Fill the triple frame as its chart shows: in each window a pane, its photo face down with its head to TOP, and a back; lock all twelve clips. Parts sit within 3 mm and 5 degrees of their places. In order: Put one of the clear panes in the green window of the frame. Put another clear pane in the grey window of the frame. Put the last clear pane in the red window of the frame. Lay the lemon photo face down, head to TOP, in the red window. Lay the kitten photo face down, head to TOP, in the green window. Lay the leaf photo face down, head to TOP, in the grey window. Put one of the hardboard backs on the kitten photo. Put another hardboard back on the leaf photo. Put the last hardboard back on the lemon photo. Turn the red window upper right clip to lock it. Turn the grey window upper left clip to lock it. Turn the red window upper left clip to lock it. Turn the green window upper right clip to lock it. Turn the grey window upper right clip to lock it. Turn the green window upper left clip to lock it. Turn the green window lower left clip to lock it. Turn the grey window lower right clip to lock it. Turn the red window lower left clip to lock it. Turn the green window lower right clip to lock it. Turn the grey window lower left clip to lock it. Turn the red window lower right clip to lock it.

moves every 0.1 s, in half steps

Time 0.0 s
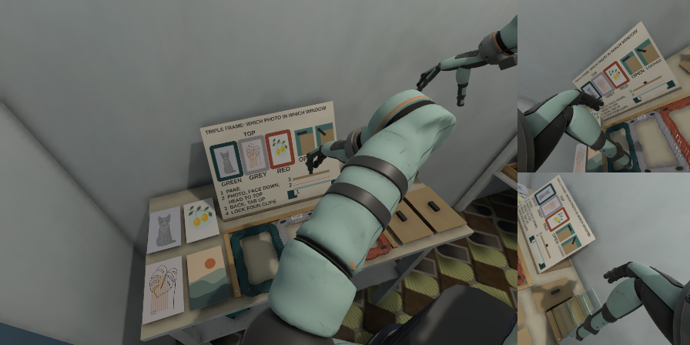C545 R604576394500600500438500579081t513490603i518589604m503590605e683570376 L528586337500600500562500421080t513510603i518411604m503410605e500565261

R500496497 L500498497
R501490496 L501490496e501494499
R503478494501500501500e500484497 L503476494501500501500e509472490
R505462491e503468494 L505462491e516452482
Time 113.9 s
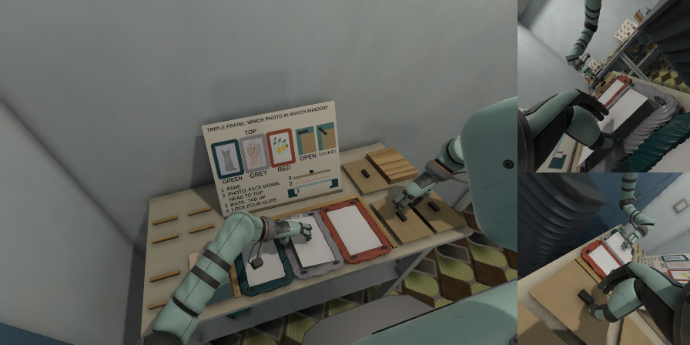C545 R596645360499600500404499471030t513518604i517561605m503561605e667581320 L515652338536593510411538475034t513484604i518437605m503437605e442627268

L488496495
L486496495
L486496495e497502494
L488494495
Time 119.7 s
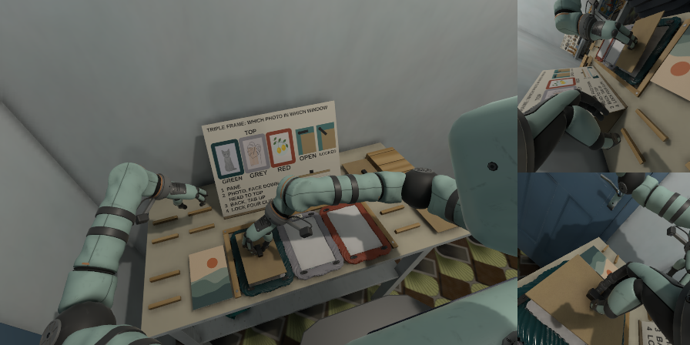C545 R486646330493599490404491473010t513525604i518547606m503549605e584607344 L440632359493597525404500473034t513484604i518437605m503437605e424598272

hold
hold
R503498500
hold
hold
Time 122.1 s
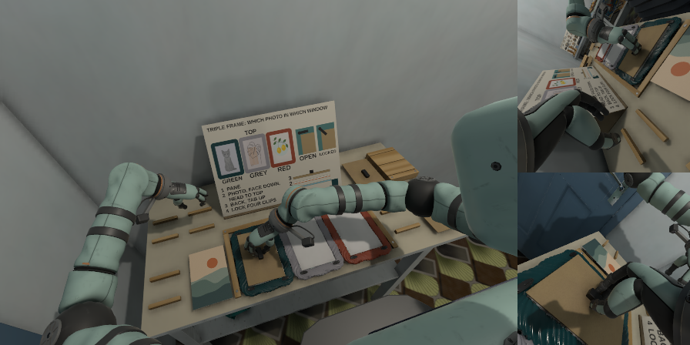C545 R487653331488599497404488475010t514525604i518547606m503549605e587612342 L440632358493597525404500473034t513484604i518437605m503437605e424598272

R500506497505500483500
hold
R500500497t500506499i499494498
R500500497500500500500t500502500i500498500m500499500
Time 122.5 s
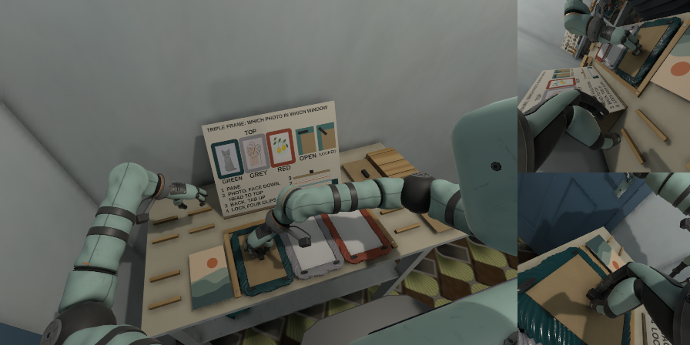C545 R487654331496600499403496475010t514525604i518547606m503548605e584609343 L440632359493597525404500473034t513484604i518437605m503437605e424598272

Rt500499500i500501500m500501500
Rt500499500i500502500m500502500
Rt500498500i500502500m500503500
Rt500497500i500503500m500503500
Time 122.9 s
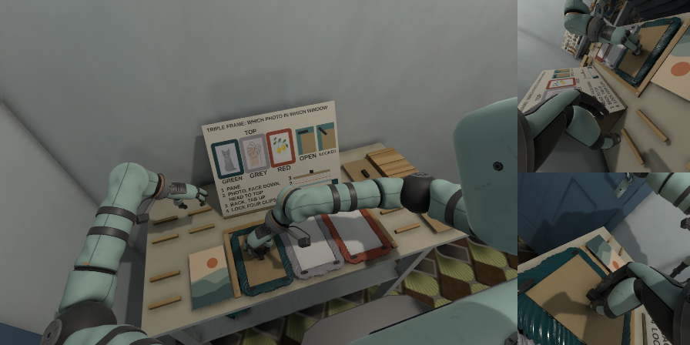C545 R487654331496600499403496475013t513524604i518549606m503550605e583609343 L440632359493597525404500473034t513484604i518437605m503437605e424598272

Rt500494500i500506500m500506500
Rt500494500i500508499m500506500
Rt500494500
Rt499494501
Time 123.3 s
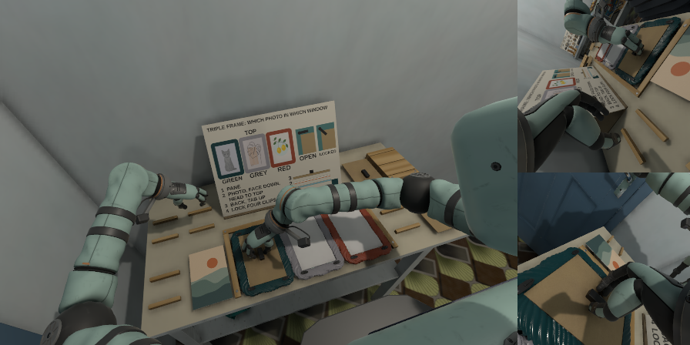C545 R486654331496600499403496475023t513521604i518556605m503556605e583609343 L440632359493597525404500473034t513484604i518437605m503437605e424598272

hold
hold
hold
Rt499496500
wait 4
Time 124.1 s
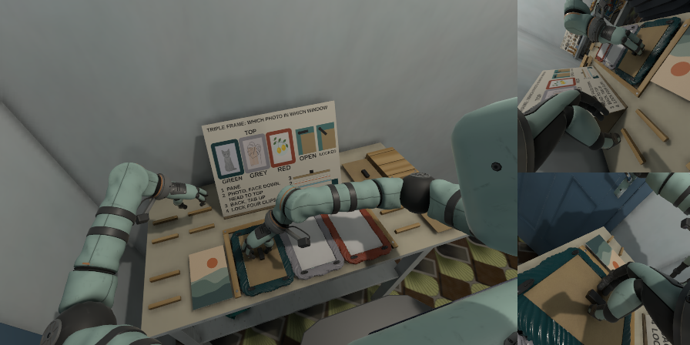C545 R486654331496600499403496475027t513518604i518557605m503557605e583609343 L440632359493597525404500473034t513484604i518437605m503437605e424598272

R504480498
R508464500t500494500i500503500m500504500
R526460504t500499500
R546466512500500500500t500502500
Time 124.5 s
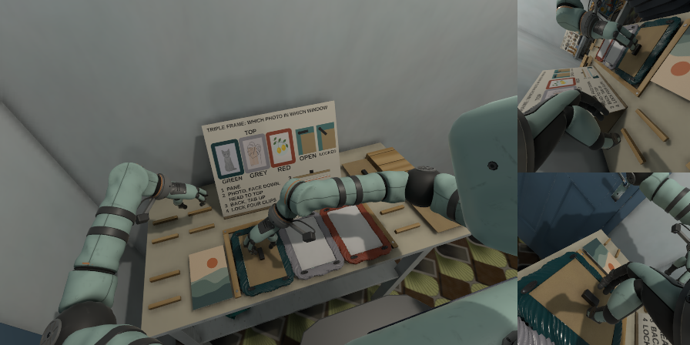C545 R490647332496600500403496475033t512514604i518560605m503560605e586606345 L440632359493597525404500473034t513484604i518437605m503437605e424598272

R573480518t500504500
R596492522
R605496525e597500507
R608496527500498497500e598496499
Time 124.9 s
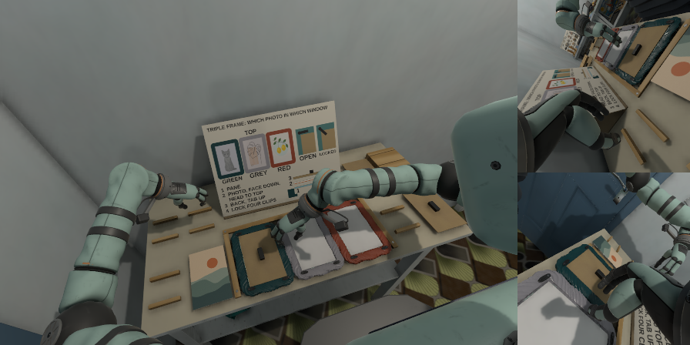C545 R510646337496600500403496475030t512518604i518560605m503561605e604605348 L440632359493597525404500473034t513484604i518437605m503437605e424598272

R608498527
R608498527
R607498525
R608498527
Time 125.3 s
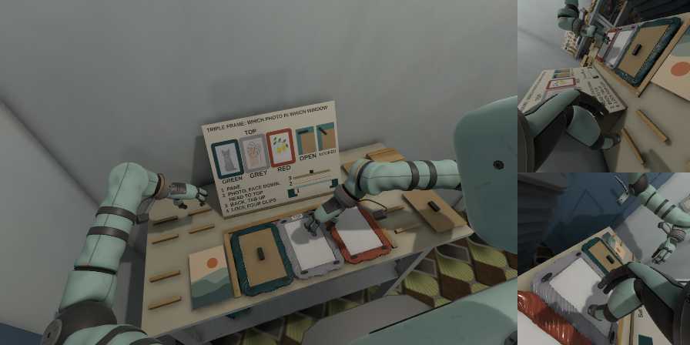C545 R534645343496600500403497475030t512518604i518560605m503561605e627602345 L440632359493597525404500473034t513484604i518437605m503437605e424598272

R608498527500498497500
R608496527
R608498527
R608498527498500496500
